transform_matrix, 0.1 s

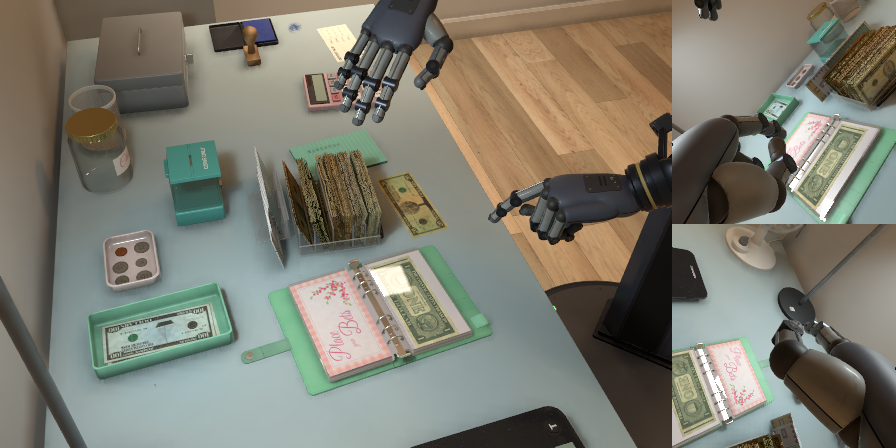R 365 -405 1047, 0 0 -100, 100 0 0, 42, tips 55 91 68, 27 144 97, 4 151 105, -17 145 97, -38 124 85. L 387 -187 907, 18 -27 -95, -37 87 -32, 0, tips 33 -78 94, 29 -110 121, 5 -40 64, -10 -37 58, -22 -38 54. Camera 1076 -74 1566, -61 -38 -70, -52 85 -1
right matrix: 0.000 1.000 0.000 0.365 1.000 0.000 0.000 -0.405 0.000 0.000 -1.000 1.047; gripper: 0.042; thumb: 0.055 0.091 0.068; index: 0.027 0.144 0.097; middle: 0.004 0.151 0.105; ring: -0.017 0.145 0.097; little: -0.038 0.124 0.085
left matrix: -0.911 -0.372 0.177 0.387 -0.408 0.872 -0.271 -0.187 -0.054 -0.319 -0.946 0.907; gripper: 0.000; thumb: 0.033 -0.078 0.094; index: 0.029 -0.110 0.121; middle: 0.005 -0.040 0.064; ring: -0.010 -0.037 0.058; little: -0.022 -0.038 0.054

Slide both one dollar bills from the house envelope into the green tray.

right gripper: 0.041; thumb: 0.056 0.092 0.069; index: 0.027 0.144 0.096; middle: 0.004 0.150 0.105; little: -0.039 0.124 0.084
left matrix: -0.889 -0.439 0.132 0.382 -0.458 0.857 -0.235 -0.178 -0.010 -0.270 -0.963 0.896; little: -0.022 -0.037 0.055
